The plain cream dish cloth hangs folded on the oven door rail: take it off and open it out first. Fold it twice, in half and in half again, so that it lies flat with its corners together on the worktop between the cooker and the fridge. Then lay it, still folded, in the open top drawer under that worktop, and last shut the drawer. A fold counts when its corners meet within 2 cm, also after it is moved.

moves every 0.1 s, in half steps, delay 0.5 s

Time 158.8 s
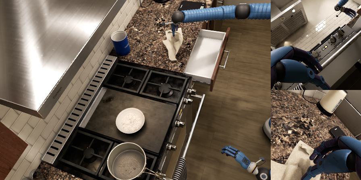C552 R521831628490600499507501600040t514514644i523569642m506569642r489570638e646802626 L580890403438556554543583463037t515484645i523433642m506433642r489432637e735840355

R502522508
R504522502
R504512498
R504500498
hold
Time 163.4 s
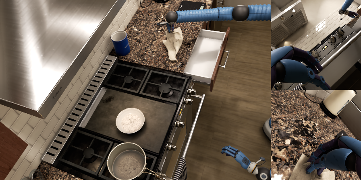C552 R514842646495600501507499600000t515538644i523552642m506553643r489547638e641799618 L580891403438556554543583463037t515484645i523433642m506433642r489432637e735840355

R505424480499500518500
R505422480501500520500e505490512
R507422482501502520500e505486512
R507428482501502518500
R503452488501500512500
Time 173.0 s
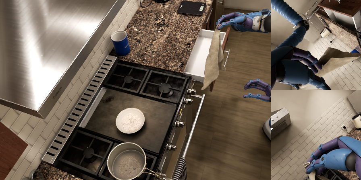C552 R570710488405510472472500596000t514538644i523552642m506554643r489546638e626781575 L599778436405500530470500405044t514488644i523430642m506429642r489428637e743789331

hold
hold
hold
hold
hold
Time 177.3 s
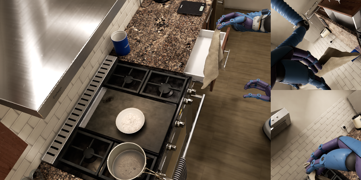C552 R570710488405510472472500596000t514538644i523552642m506554643r489546638e626781575 L599779436404499529471499404044t514488644i523430642m506429642r489428637e743789331

R502496502 L477566567475466527500
L475568567477468527500
L469560568477468527500
R504496500 L463552566477468527500r500501500
L457536560481472523500e419542596
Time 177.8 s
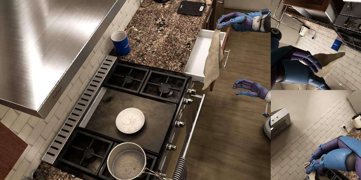C552 R570710488405510472472500596000t514538644i523552642m506554643r489546638e626781575 L593795452402480506498477403044t514488644i523430642m506429642r489428637e728779338

L453524556485478517500e431532592
L447512553487482515500e438528589
L440504549487482517500m500501500e443528593
L438506547487482515500t501498500i500502500e447528595
L436502547487482515500t501493501i500505499m500502500e451524597
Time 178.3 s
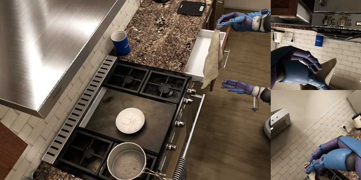C552 R570710488405510472472500596000t514538644i523552642m506554643r489546638e626781574 L584812470413453484537461416044t514488644i523430642m506429642r489429637e704784360

L434500549487482515500t500501500i500501500m500500501e455526600
L440500545489484513500t500501499i500498500m500501500e461528598
L465498528494490508500e477520565
L490496508i500499500
Lt500501500
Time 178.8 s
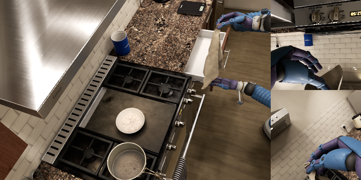C552 R570710488405510472472500596000t514538644i523552642m506554643r489546638e626781574 L568814483425438477557458429042t515487645i523431642m506430642r489429637e688790384

hold
Lm500499500
hold
hold
L502496496
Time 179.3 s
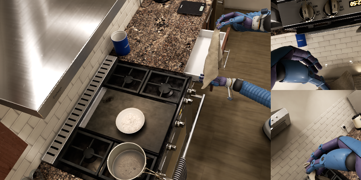C552 R570710488405510472472500596000t514538644i523552642m506554643r489546638e626781574 L558815491433430475567459438040t515485644i523430642m506431642r489429637e680794401

hold
hold
hold
hold
hold
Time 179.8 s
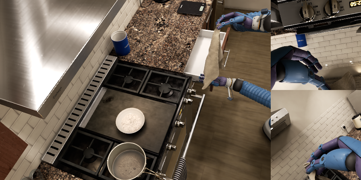C552 R570710488405510472472500596000t514538644i523552642m506554643r489546638e626781574 L558815491433431475566458438042t515487644i523431642m506430642r489429637e680794401

hold
L499482490
L497470482
L495464478
L495466480
L495466478
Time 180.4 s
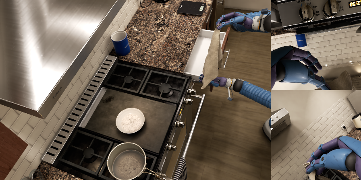C552 R570710488405510472472500596000t514538644i523552642m506554643r489546638e626781574 L558815490433431475566458438042t515487644i523431642m506430642r489429637e680794401

L497468480e501482490
L499478486
L502490496
hold
hold
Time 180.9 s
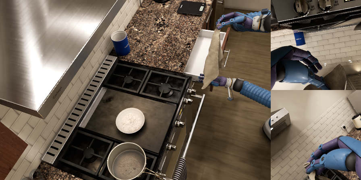C552 R570710488405510472472500596000t514538644i523552642m506554643r489546638e626781574 L557809487433431475566458438042t515487644i523431642m506430642r489429637e681791398

hold
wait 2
L504496498
hold
hold
L504496500
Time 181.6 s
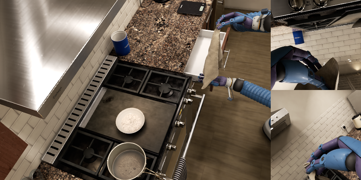C552 R570710488405510472472500596000t514538644i523552642m506554643r489546638e626781574 L555805484433431475566458438042t515487644i523431642m506430642r489429637e681788396

hold
Lt500496500i500503500m500503500r500503500
Lt500495500i500505500m500505500r500505500
Lt500495500m500505500r500505500
Lt500495500i500505500m500505500r500505500
Lt500495500i500505500m500505500r500505500
Lt500495500i500505500m500505500r500505500
Lt500495500i500505500m500505500r500505500
Lt500495500i500505500m500505500r500505500
Lt500495500i500505500m500505500r500505500
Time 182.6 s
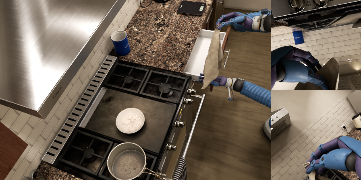C552 R570710488405510472472500596000t514538644i523552642m506554643r489546638e626781574 L556805484433431475566458438032t515482644i523435642m506435642r489434637e681788396

Lt500496500i500505500m500505500r500505500
Lt500496499i500505500m500505500r500505500
Lt500496499i500505500m500505500r500505500
Lt500496499i500505500m500505500r500505500
Lt500495499i500505500m500505500r500505500
